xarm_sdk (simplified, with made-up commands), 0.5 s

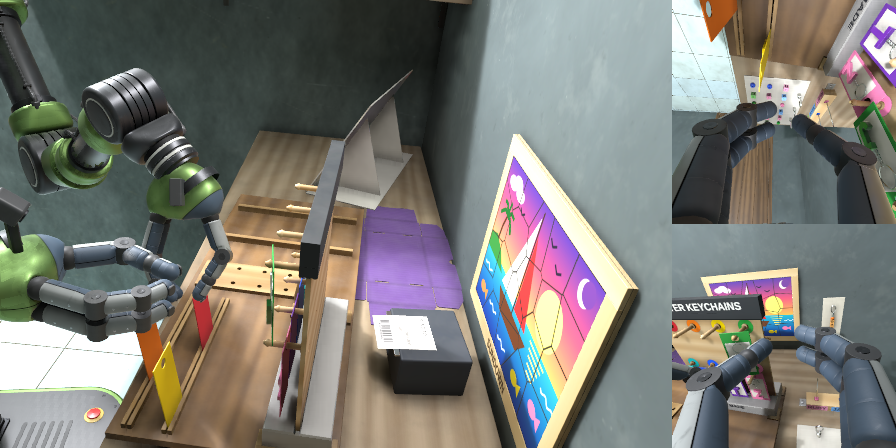R 481 -460 321, 100 -3 -8, -3 -100 0, 22, tips 0 -20 145, 12 19 147, -12 19 146. L 485 -328 214, 2 -49 -87, 99 -11 8, 15, tips 0 16 146, 12 -15 147, -12 -15 147. Base. Camera 565 -845 614, 16 85 -50, 99 -13 9
right.set_servo_cartesian([481.5, -459.9, 320.6, -178.6, -85.3, -3.0])
right.set_gripper_position(148)
right.move_thumb(0.0, -20.2, 145.4)
right.move_index(11.5, 18.8, 146.5)
right.move_middle(-11.5, 19.0, 146.3)
left.set_servo_cartesian([484.5, -328.0, 213.9, 174.6, 29.1, 80.9])
left.set_gripper_position(100)
left.move_thumb(0.0, 16.5, 145.5)
left.move_index(11.5, -15.3, 146.8)
left.move_middle(-11.5, -15.5, 146.7)
base.move(0.0, 0.0, 0.0)

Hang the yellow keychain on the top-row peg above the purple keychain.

right.set_servo_cartesian([481.3, -459.7, 320.7, -178.1, -85.3, -3.4])
right.set_gripper_position(147)
right.move_thumb(0.0, -19.8, 145.5)
right.move_index(11.5, 19.1, 146.6)
right.move_middle(-11.5, 19.2, 146.4)
left.set_servo_cartesian([453.1, -331.7, 152.4, 180.3, 30.0, 75.5])
left.move_thumb(0.0, 16.6, 145.5)
left.move_index(11.5, -15.4, 146.9)
left.move_middle(-11.5, -15.5, 146.8)
